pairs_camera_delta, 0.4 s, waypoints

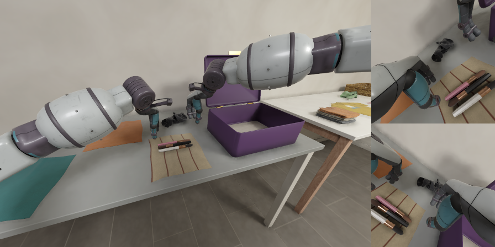R 45 -29 680, 0 88 47, -40 -43 81, 39, tips 21 28 153, 30 88 154, 5 88 154. L -150 39 653, 0 88 47, 15 46 -87, 43, tips 21 -24 153, 30 -87 154, 6 -88 154. Base. Head -16 28. Camera 1213, 0 -88 -47

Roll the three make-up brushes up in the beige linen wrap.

R: position x=-8 y=+20 z=+15 rotation rx=+0.2 ry=+1.0 rz=+0.7 grip=+1 thumb thumb_x=+0 thumb_y=+0 thumb_z=+0 index index_x=+0 index_y=+0 index_z=+0 middle middle_x=+0 middle_y=+0 middle_z=+0 | L: position x=-4 y=+4 z=+7 rotation rx=+0.2 ry=+1.3 rz=+0.8 grip=-6 thumb thumb_x=+0 thumb_y=-4 thumb_z=+0 index index_x=+0 index_y=+0 index_z=+0 middle middle_x=+0 middle_y=+0 middle_z=+0 | base forward=+0 left=+0 turn_left=+0.0
